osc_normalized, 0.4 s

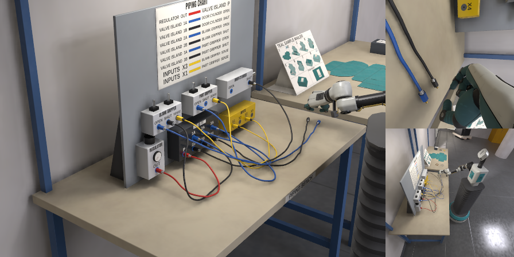R 377 -601 65, 2 -69 -72, 100 3 0, 12, tips 18 28 107, 17 66 108, 6 44 74, -10 40 66, -21 39 60. Base. Camera 149 1696 963, 31 -86 -40, -94 -34 -1

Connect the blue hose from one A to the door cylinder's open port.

[-0.041, -0.016, -0.096, -0.002, 0.000, -0.080, 0.74, 0.000, 0.000, 0.000, 0.000, 0.000, 0.000, 0.000, 0.000, 0.000, 0.000, 0.000, 0.000, 0.000, 0.000, 0.000, 0.000, 0.000, 0.000]
